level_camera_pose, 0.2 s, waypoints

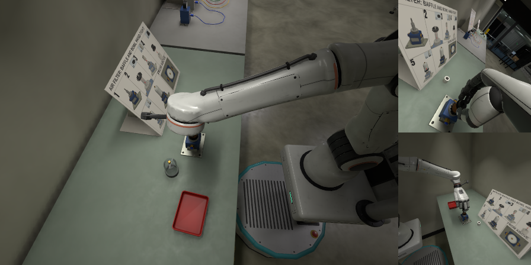R -14 591 390, 2 100 -1, 18 1 98, 20, tips 21 44 177, 33 85 178, 9 86 177, -14 58 86, -30 57 78. Base. Camera 722, 1 85 53, 100 -1 0
R496648348502600499518501598020t500500500i500500500m500500500r500500500l500500500 B500500500

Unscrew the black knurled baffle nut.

R497648348501600500476500597005t501506499i500499499m500498499l501500500
